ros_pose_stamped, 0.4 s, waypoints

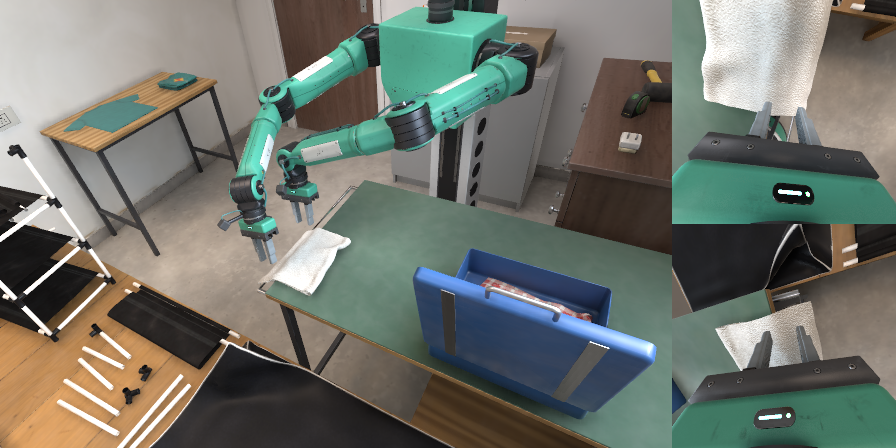R 795 -74 805, 16 29 -94, 13 -95 -27, 36. L 616 -108 806, 14 16 -98, 21 -97 -13, 36. Base. Camera 1192 694 1610, -50 -57 -65, -68 73 -11
right_pose: {position: {x: 0.7951, y: -0.0739, z: 0.8050}, orientation: {x: -0.984, y: -0.052, z: -0.089, w: 0.143}}
right_gripper: {position: 0.0365}
left_pose: {position: {x: 0.6158, y: -0.1075, z: 0.8060}, orientation: {x: -0.989, y: -0.101, z: -0.079, w: 0.075}}
left_gripper: {position: 0.0363}
base: {forward: 0.0000, left: 0.0000, turn_left: 0.000}

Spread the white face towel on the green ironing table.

right_pose: {position: {x: 0.8032, y: -0.1103, z: 0.7785}, orientation: {x: -0.979, y: -0.047, z: -0.082, w: 0.182}}
left_pose: {position: {x: 0.6210, y: -0.1406, z: 0.7813}, orientation: {x: -0.986, y: -0.094, z: -0.074, w: 0.115}}
base: {forward: 0.0000, left: 0.0001, turn_left: 0.000}
